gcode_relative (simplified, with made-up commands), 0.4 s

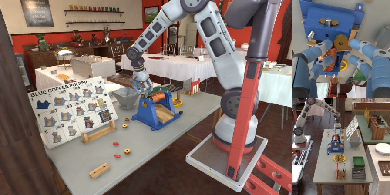R 813 37 190, 4 -25 -97, 98 19 0, 31, tips 19 -24 146, 18 24 146, -18 23 146, -18 -24 147. Base. Camera 107 699 550, 67 -64 -38, -70 -71 -3

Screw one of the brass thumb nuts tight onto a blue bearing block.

G91 G1 X8.9 Y7.7 Z0.4 A-0.1 B-0.1 C44.4 S31.4
